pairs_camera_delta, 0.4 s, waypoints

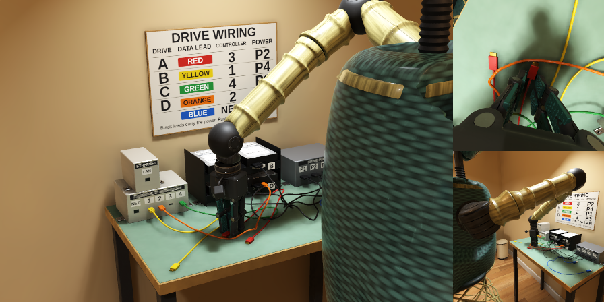R 14 189 1388, 7 93 35, -81 -15 56, 20. Base. Camera 619, -3 -95 -30

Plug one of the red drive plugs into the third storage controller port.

position x=+0 y=+0 z=+1 rotation rx=+0.1 ry=+0.1 rz=-0.2 grip=-12 | base forward=+0 left=+0 turn_left=+0.0
